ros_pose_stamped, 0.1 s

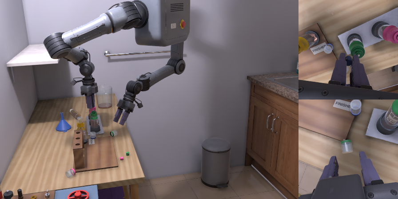R 182 183 74, 15 54 -83, 96 -27 0, 46. L 314 257 168, 0 0 -100, 20 -98 0, 14. Base. Camera -843 1400 717, 53 -79 -31, -84 -55 -3
right_pose: {position: {x: 0.1820, y: 0.1826, z: 0.0739}, orientation: {x: -0.761, y: -0.578, z: -0.234, w: 0.178}}
right_gripper: {position: 0.0462}
left_pose: {position: {x: 0.3140, y: 0.2571, z: 0.1681}, orientation: {x: 0.995, y: 0.098, z: 0.000, w: 0.002}}
left_gripper: {position: 0.0137}
base: {forward: 0.0000, left: 0.0000, turn_left: 0.000}

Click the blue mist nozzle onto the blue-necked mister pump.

right_pose: {position: {x: 0.1820, y: 0.1824, z: 0.0741}, orientation: {x: -0.761, y: -0.578, z: -0.234, w: 0.178}}
left_pose: {position: {x: 0.3554, y: 0.2229, z: 0.1789}, orientation: {x: 0.994, y: 0.107, z: -0.001, w: -0.001}}
left_gripper: {position: 0.0000}
base: {forward: 0.0001, left: -0.0001, turn_left: 0.000}
